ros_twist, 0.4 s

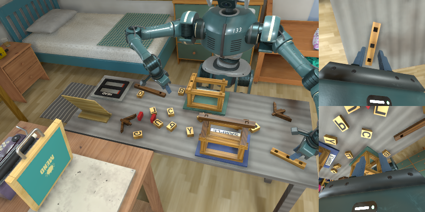R 408 -231 184, -27 16 -95, -52 -86 0, 39. L 538 413 63, -9 -29 -95, -95 31 -1, 37. Base. Camera 1253 183 1001, -62 -35 -70, -38 92 -12

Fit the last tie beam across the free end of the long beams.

right_twist: {linear: {x: 0.000, y: 0.000, z: 0.000}, angular: {x: 0.00, y: 0.00, z: 0.00}}
right_gripper: {position: 0.039}
left_twist: {linear: {x: -0.009, y: -0.022, z: -0.064}, angular: {x: 0.00, y: 0.01, z: 0.02}}
left_gripper: {position: 0.037}
cmd_vel: {linear: {x: 0.000, y: 0.000}, angular: {z: 0.000}}
